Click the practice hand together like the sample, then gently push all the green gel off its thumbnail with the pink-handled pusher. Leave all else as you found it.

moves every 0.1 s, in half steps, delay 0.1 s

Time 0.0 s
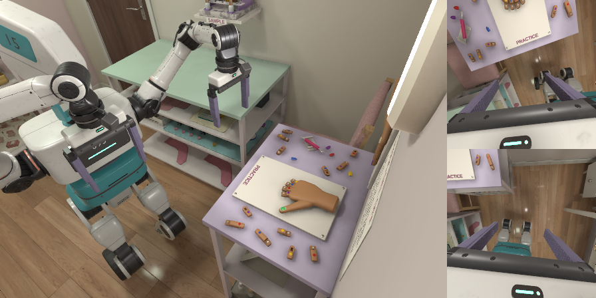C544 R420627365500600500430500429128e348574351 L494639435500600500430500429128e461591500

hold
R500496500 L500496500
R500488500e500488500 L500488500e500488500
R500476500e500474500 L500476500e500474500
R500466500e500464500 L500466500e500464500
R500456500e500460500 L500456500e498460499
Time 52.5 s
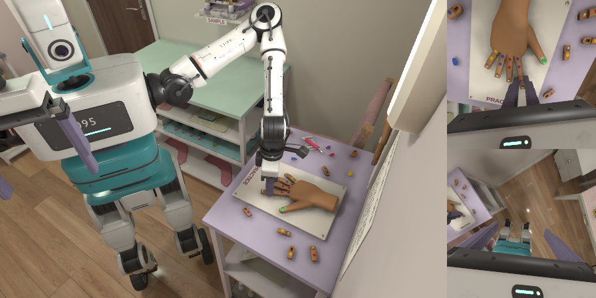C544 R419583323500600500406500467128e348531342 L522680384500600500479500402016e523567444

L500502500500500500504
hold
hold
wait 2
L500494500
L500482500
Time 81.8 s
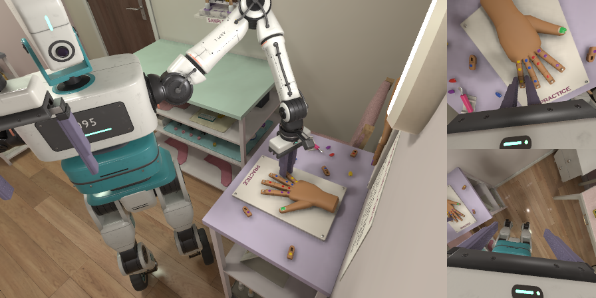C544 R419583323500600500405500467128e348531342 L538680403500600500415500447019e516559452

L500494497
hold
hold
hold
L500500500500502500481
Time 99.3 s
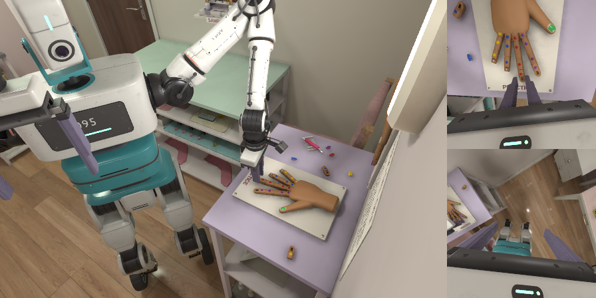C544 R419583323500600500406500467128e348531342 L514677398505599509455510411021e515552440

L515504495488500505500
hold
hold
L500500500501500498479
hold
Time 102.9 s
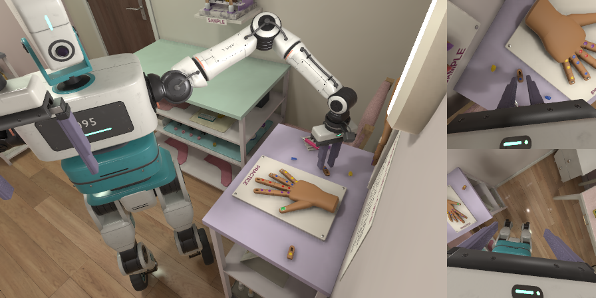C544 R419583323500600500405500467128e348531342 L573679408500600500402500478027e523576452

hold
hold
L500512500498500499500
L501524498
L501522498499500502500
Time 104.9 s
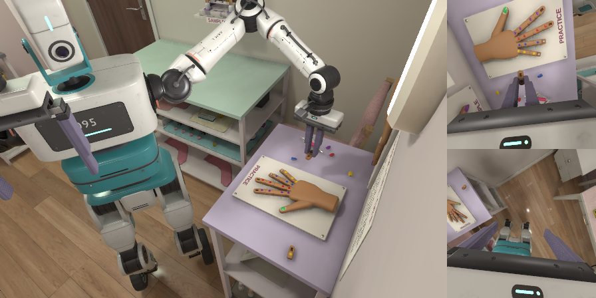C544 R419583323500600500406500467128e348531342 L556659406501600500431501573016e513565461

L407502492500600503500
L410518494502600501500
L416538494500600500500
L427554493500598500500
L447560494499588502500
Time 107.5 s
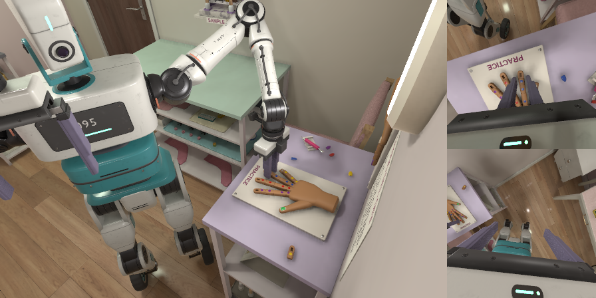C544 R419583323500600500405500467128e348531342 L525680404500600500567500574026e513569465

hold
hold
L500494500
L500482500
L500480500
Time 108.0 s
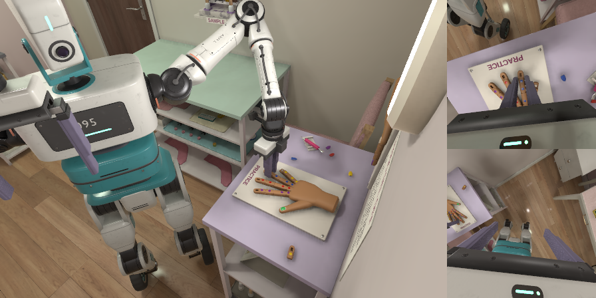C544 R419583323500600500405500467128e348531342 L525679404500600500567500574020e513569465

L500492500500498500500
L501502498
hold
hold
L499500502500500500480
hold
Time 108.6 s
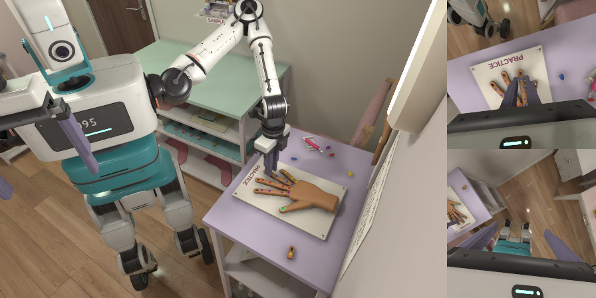C544 R419583323500600500406500467128e348531342 L525677404500600500567500575020e512568466

hold
hold
L500502500
L500510500
L500518500
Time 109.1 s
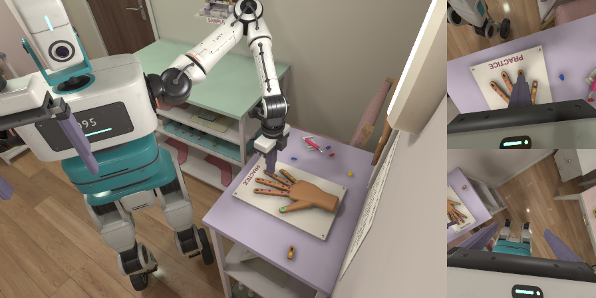C544 R419583323500600500406500467128e348531342 L525677404500600500567500575000e512568466

L500522500
L500530500
L500530500
hold
hold
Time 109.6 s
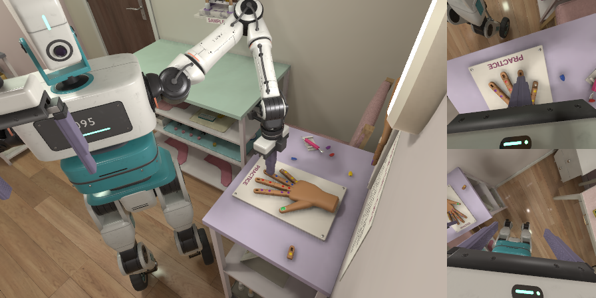C544 R418583323500600500406500467128e348531342 L525679404501600499567500575000e513569465

hold
L500514500
L500498500
L500486500
L501474496500496500526
L501470472500478500500
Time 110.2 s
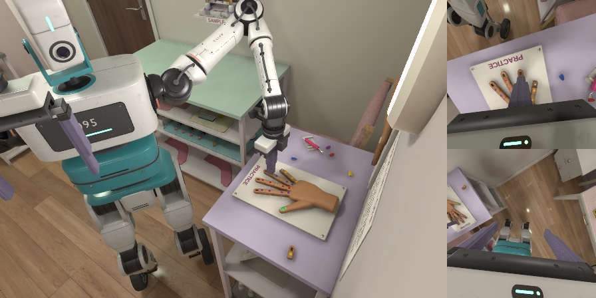C544 R419583323500600500405500467128e348531342 L525677404500600500566500575000e512568465

L505476441500454500500
L507486411500432500500
L508492389500418500500
L508496380500410500500
L509500379498408499500
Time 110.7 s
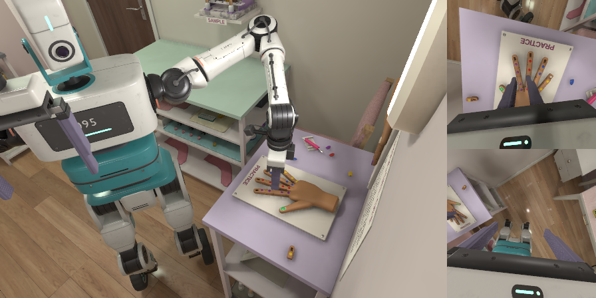C544 R419583323500600500405500467128e348531342 L526672382500600500516500599026e522578456

L509504379498408499500
L508508380498408499500
L506512379498410499500e508608380
L507516382498412499500e495580380
L506518397498422499500
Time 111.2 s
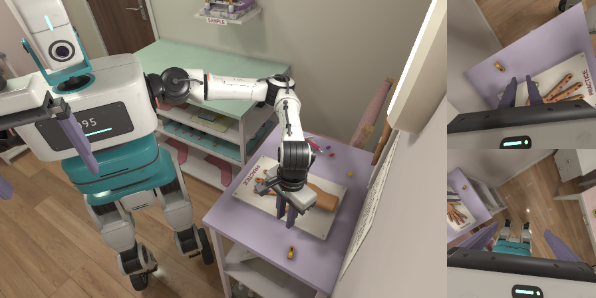C544 R419583323500600500406500467128e348531342 L529673349500600500435500576026e532612427

L507522419498436499500
L504522446500454497500
L503520469500472497500
L502512486498488499500
hold
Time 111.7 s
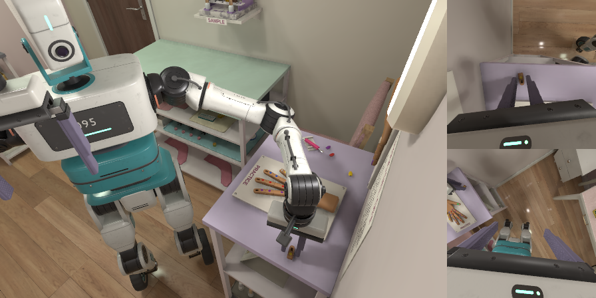C544 R419583323500600500405500467128e348531342 L530679333500600501408500539026e528622407

L500502500498500499500
hold
hold
L502512501
L502522501
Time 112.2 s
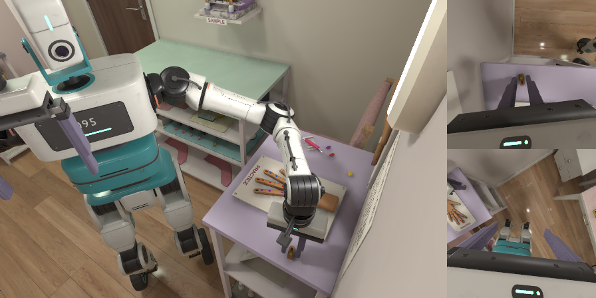C544 R419583323500600500405500467128e348531342 L530679333500600500408501539026e528622407

L500520500
L498512499499500502474
hold
hold
hold
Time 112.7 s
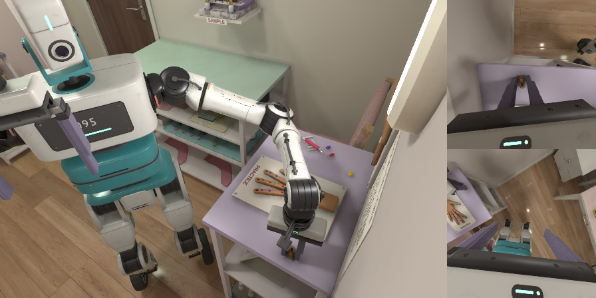C544 R419583323500600500405500467128e348531342 L530683333500600499408500539026e528623408

hold
hold
L500498500
L500486500
L502472504
L502462525501490498500
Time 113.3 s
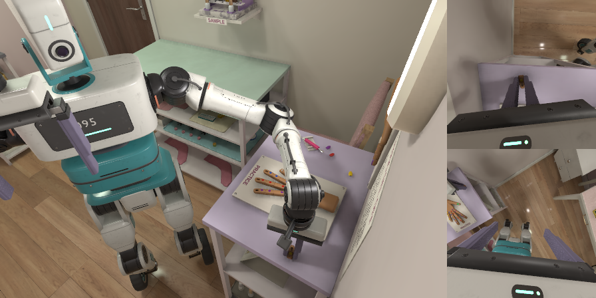C544 R419583323500600500405500467128e348531342 L530681333500600499408500539015e528622408

L504456554500476500500
L505460589500464503500
L508468617502458501500
L509478631502456501500
L507484633502454501500
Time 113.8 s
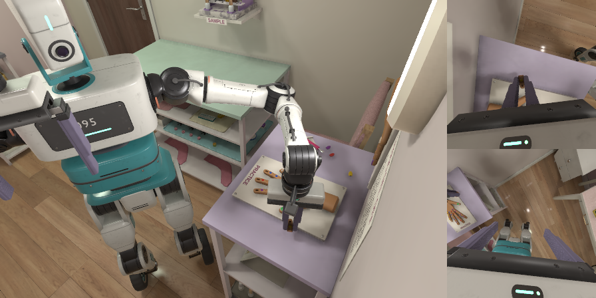C544 R419583323500600500406500467128e348531342 L531671351501600499401501515015e531613426

L507490633500454503500e466342616
L507498633500454503500e445346598
L509504631500454503500
L508510628502456501500
L507518612502460501500
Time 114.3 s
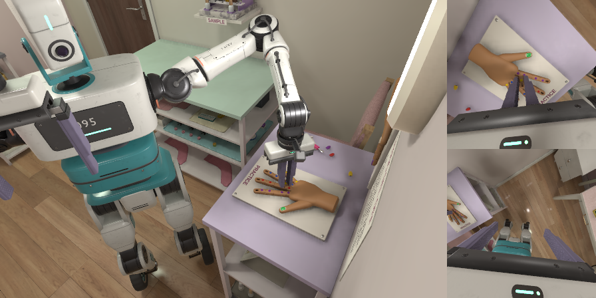C544 R419583323500600500405500467128e348531342 L534670387500600499404500472015e521574456

L505522589502468501500
L505524559500478500500
L503522534501486498500
L501512514
L500504503
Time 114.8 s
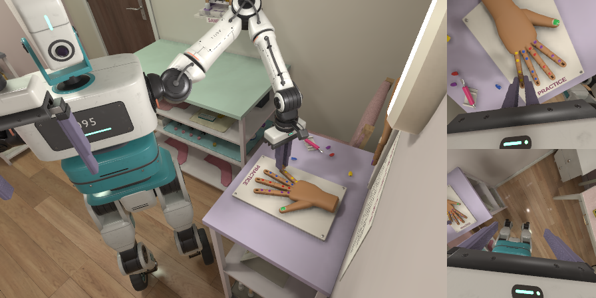C544 R419583323500600500405500467128e348531342 L535675408500600499415500448015e510564464

hold
hold
L500508500500498500500
L499516502
L500516500
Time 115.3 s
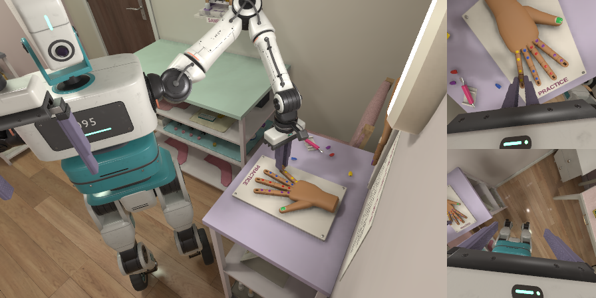C544 R419583323500600500406500467128e348531342 L535677408500600500415500447015e511564464

L501510498
L500508497
L500508497
hold
hold
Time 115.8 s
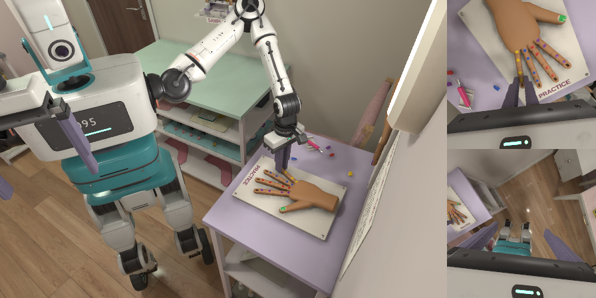C544 R419583323500600500406500467128e348531342 L535680408500600500416500446015e512565462

L500504500
hold
L500504500499500502510
L500504500500500503504
hold
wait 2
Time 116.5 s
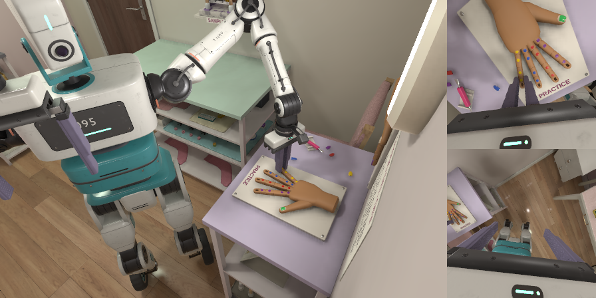C544 R419583323500600500405500467128e348531342 L535680408499600500416499446016e513565463

hold
L500496500
L500486500
L500478500
hold
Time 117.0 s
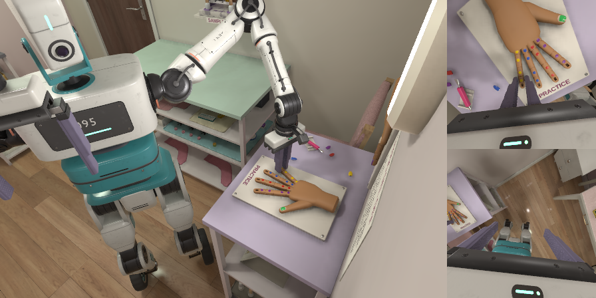C544 R419583323500600500405500467128e348531342 L535679408499600500416499446019e512565463

L501498498
L501504498
L502502501500500500481
hold
L500500500
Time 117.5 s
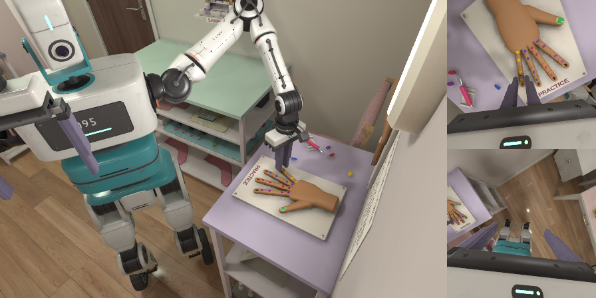C544 R419583323500600500406500467128e348531342 L535677408499600500416499446019e512564463

hold
hold
hold
L500504500
L500514500
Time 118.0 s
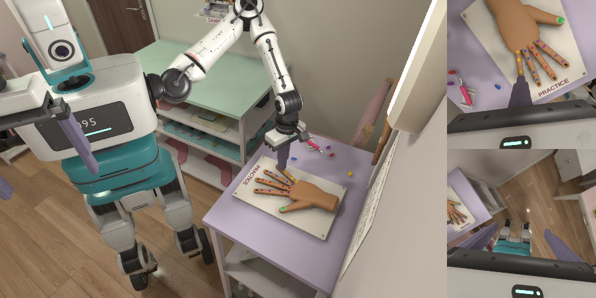C544 R419583323500600500405500467128e348531342 L535677408499600500416499446000e512564463

L500520500
L500526500
L499530502
L499530502
hold
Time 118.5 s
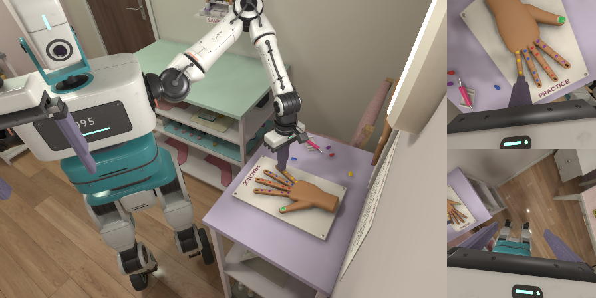C544 R418583323500600500406500467128e348530342 L535679408500600500416500446000e512565463

hold
L499514502
L500498500
L500486500
L503474503500504500523
L524472515500522500500
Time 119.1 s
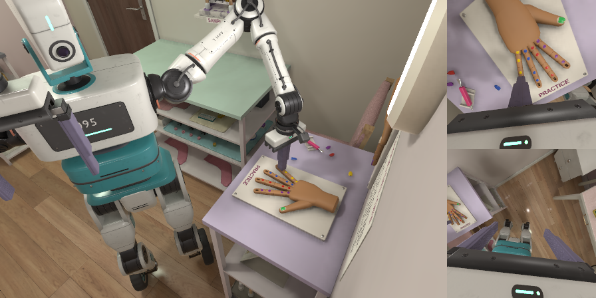C544 R419583323500600500405500467128e348531342 L535678408499600500416499446000e512564463

L551476530500544500500
L577486545500562500500
L592494555500576500500
L601500560500584500500
L605506561500586497500
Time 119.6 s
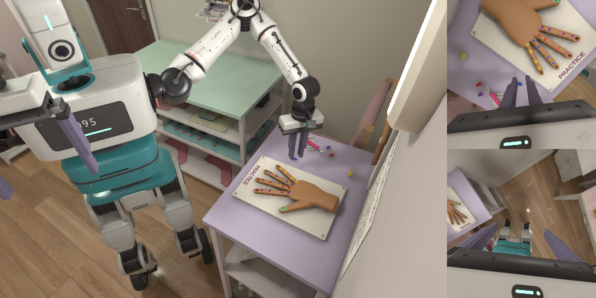C544 R419583323500600500405500467128e348531342 L551672417499600500401499488023e510566467

L604514560500588497500
L602518559501586498500
L589524553501576498500
L571530543501564498500
L548528528501548498500
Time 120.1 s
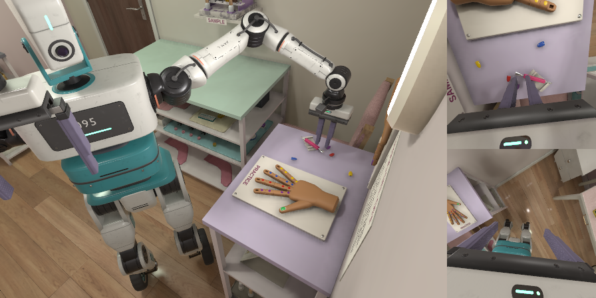C544 R419583323500600500405500467128e348531342 L578676433499600499421499562023e517579465

L527524515500530497500
L513514506500514497500
hold
L500502500501502498500
hold
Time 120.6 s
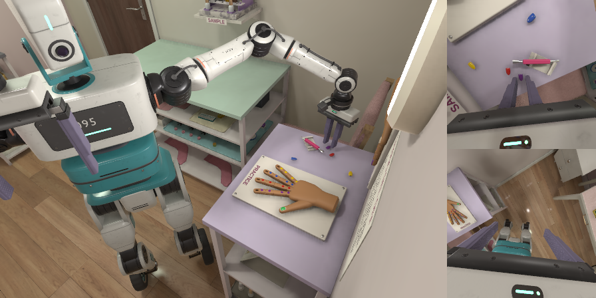C544 R419583323500600500405500467128e348531342 L585681437499600499439500579023e520585461

hold
L500510500501498498500
L501520498
L500520497
L501512498500500500487
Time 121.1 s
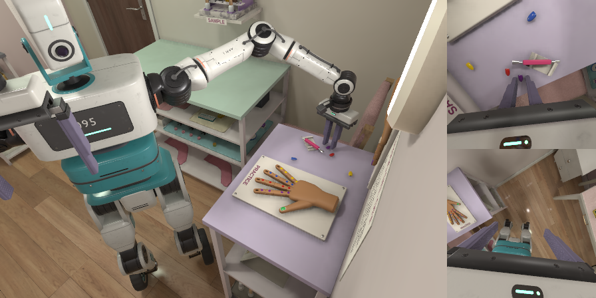C544 R419583323500600500405500467128e348531342 L585683437500600500439500579023e521585461

hold
hold
hold
hold
L500500500500500500497
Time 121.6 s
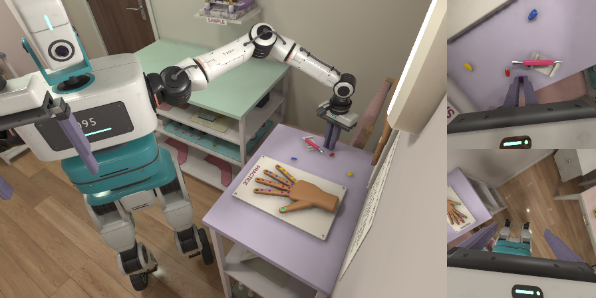C544 R419583323500600500406500467128e348531342 L585685437500600500439500579012e521586460

hold
L500488500
L497472497500498500500
L479462487500478500500
L458458472500456500500
L431462454500436500500
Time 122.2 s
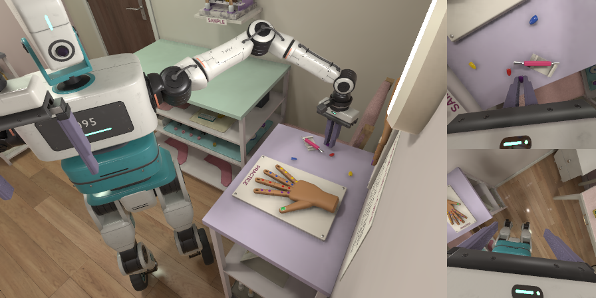C544 R419583323500600500406500467128e348531342 L582678435500600500430500572011e518581464

L409468440500420500500e470446516
L398476431500412500500e472444508
L397484430499412502500e479452500
L397490430499412502500
L398494431499414502500
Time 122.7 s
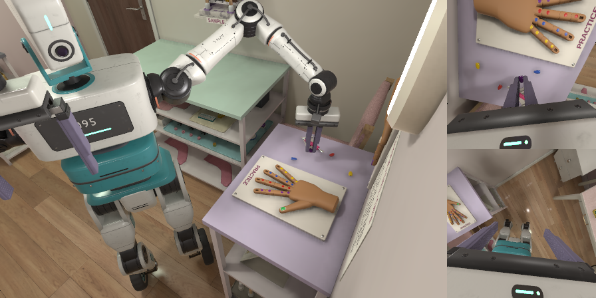C544 R419583323500600500405500467128e348531342 L560671420501600501401501512011e512569466

L400498433499416502500
L403500435497418500500
L406504435497420500500
L407508436499420502500
L409512438499422502500
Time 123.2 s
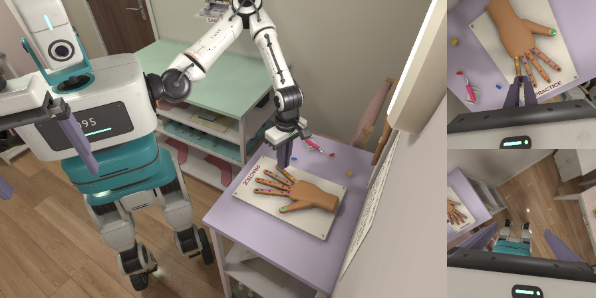C544 R419583323500600500405500467128e348531342 L533671402501600501421502439011e512562461

L416516444499428502500
L427520450497434500500
L448522463497448500500
L469522478499466502500
L487516491499482502500
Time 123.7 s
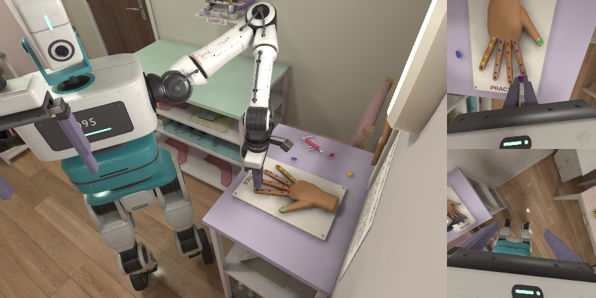C544 R419583323500600500406500467128e348531342 L512675388501600501472501404011e521570452

L495506496
hold
hold
L502504501
L502506501499500502500
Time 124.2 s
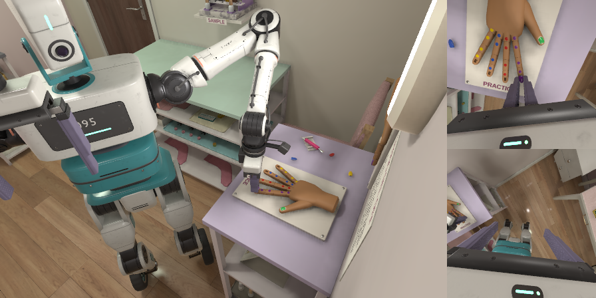C544 R419583323500600500406500467128e348531342 L510677387500600500479500402011e523573450

L500508500
L500508500
L500508500
L502506501
hold
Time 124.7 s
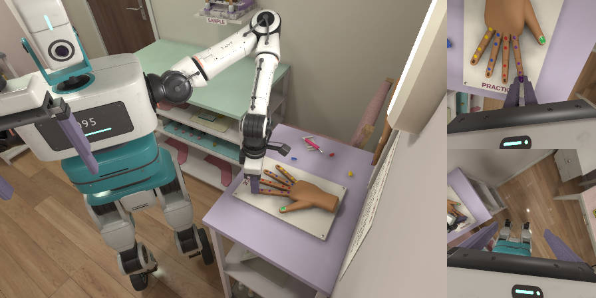C544 R419583323500600500405500467128e348531342 L510680387500600500479500402011e523574450

hold
L501500498500500500505
hold
hold
hold
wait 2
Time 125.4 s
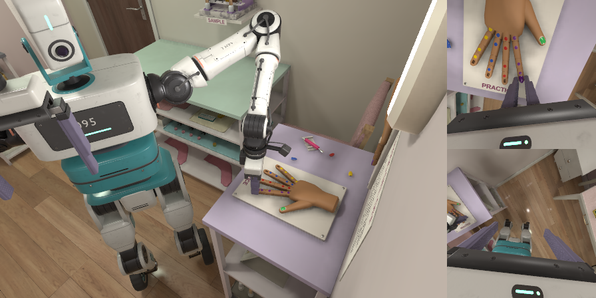C544 R419583323500600500405500467128e348531342 L510680387500600500479500402016e523574450

hold
L499490502
L499482502
L500488500
L501500498
hold
